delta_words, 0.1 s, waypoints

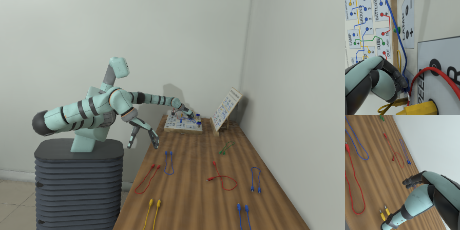R -88 352 937, 2 99 -15, 97 1 24, 81, tips 13 -10 103, 18 89 104, 3 90 105. L 187 509 2066, 37 75 54, -89 11 45, 0, tips 9 -46 86, 19 -28 82, 6 -36 60. Base. Camera 543, 2 23 97, 100 -7 0

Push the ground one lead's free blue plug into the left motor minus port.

R right 1 tipaway 0 L down 4 away 1 tipaway 0 open 1t503508504i497486510m500500502
